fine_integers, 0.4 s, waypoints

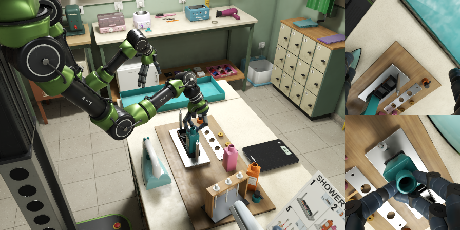R 589 -25 179, -15 -4 -99, -87 48 11, 3, tips 0 -12 143, 12 21 147, -12 -6 140. L 470 289 295, 0 0 -100, 77 64 0, 126, tips 0 75 145, 12 -74 147, -12 -74 147. Base. Camera 236 -979 1006, 21 78 -59, 96 -28 -3
58898,-2537,17936,15231,-25684,-611,288,0,-1235,14287,1151,2126,14687,-1152,-599,13969,46960,28929,29455,-13273,-28447,25,12610,0,7518,14543,1151,-7407,14654,-1152,-7407,14654,0,0,0

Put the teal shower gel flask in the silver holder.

58904,-2481,16760,15231,-25688,-614,0,0,905,13235,1151,-1351,12990,-1151,-1257,13586,46923,28923,29476,-13272,-28445,29,12610,0,7519,14542,1152,-7410,14652,-1151,-7410,14652,21,9,2
